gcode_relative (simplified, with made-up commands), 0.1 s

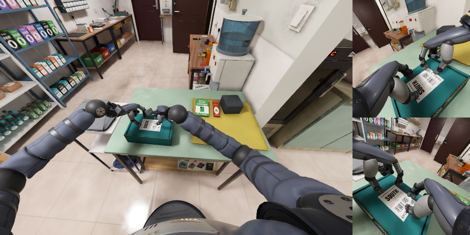R 550 35 913, 9 37 -93, 99 5 12, 21, tips 15 30 123, 23 66 125, 6 67 125, -10 40 64, -21 39 59. L 566 116 917, -8 -37 -92, -86 49 -13, 40, tips 15 -19 124, 24 -73 126, 6 -73 125, -10 -40 66, -21 -39 60. Base. Head -8 48. Camera 131 -10 1396, 66 -9 -75, -13 -99 0

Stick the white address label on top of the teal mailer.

T1 G91 G1 X-11.1 Y-13.7 Z10.7 A0.0 B0.0 C0.0 S41.1
T1 M100 (thumb) -0.1 -1.2 0.0
T1 M100 (index) 0.0 1.3 0.0
T1 M100 (middle) 0.0 1.0 0.0
T2 G91 G1 X-3.6 Y18.6 Z10.0 A0.0 B0.0 C0.0 S42.1
T2 M100 (thumb) 0.0 -1.0 0.0
